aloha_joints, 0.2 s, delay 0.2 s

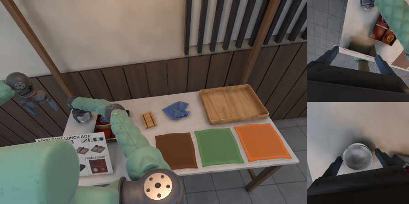R joints 73 -15 -99 35 -96 73 -148, 891 291 823, 0 0 -100, 35 -94 0, 100. L joints 94 64 -83 120 96 -98 57, 655 322 1230, 0 0 -100, 0 -100 0, 110. Torso joints 797. Base. Camera -28 -251 1878, 67 -3 -74, -16 -98 -10
[1.645, 1.108, -1.454, 2.098, 1.684, -1.711, 0.999, 1.00, 1.266, -0.260, -1.732, 0.607, -1.683, 1.275, -2.587, 0.91, 0.797, 0.000, 0.000, 0.000]

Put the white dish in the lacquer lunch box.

[1.645, 1.108, -1.454, 2.098, 1.684, -1.711, 0.999, 1.00, 1.266, -0.255, -1.734, 0.617, -1.685, 1.271, -2.581, 0.85, 0.797, 0.000, 0.000, 0.000]
